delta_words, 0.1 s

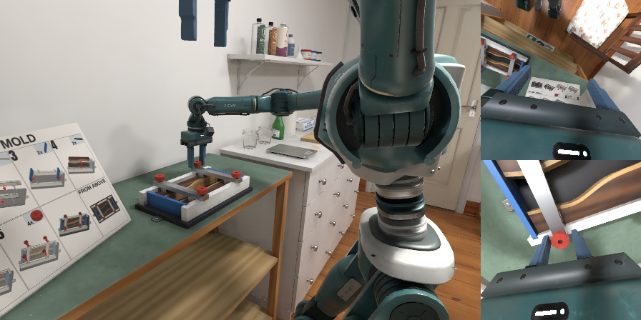R -144 336 1068, -1 100 0, -64 0 -77, 41. L -55 -46 516, 0 100 0, -30 0 -95, 110. Base. Camera 1262, 1 28 96, 100 -4 0

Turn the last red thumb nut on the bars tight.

R ccw 2 close 18 L right 0 B500500500
